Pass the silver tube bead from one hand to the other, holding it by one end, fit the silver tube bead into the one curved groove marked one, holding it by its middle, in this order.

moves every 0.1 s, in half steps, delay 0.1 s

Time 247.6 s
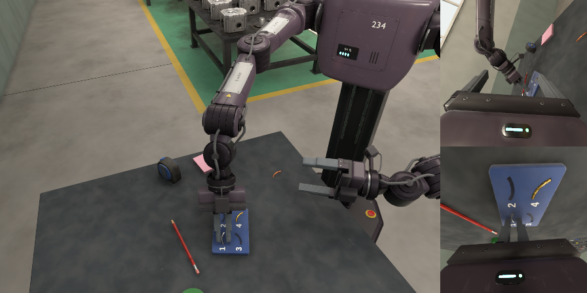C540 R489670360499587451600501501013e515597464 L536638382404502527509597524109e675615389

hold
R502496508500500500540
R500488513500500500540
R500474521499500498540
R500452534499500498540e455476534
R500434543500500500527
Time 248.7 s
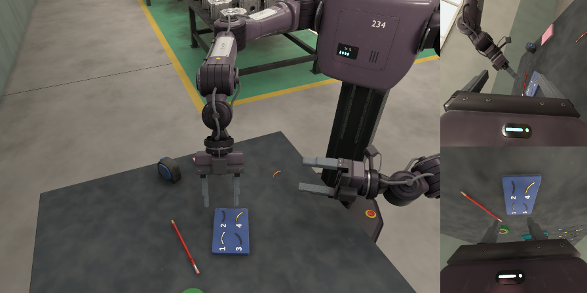C540 R488650373499587450600501501060e499588481 L536638382404502527509597524109e674615389

R500494504
hold
hold
R502500504
hold
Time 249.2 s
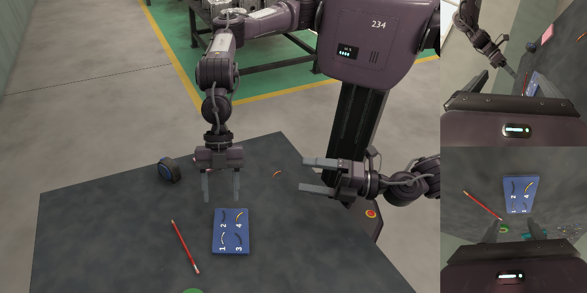C540 R488649373500587451600501501060e498587482 L536638382404502527509597524109e675614389

R502500504
R500500504
hold
hold
hold
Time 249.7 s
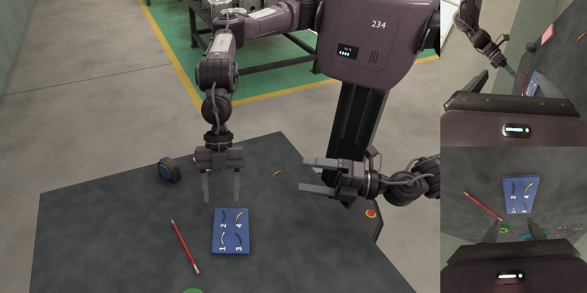C540 R488649373500587451600501501060e498588482 L536638382404502527509597524109e675614389

done
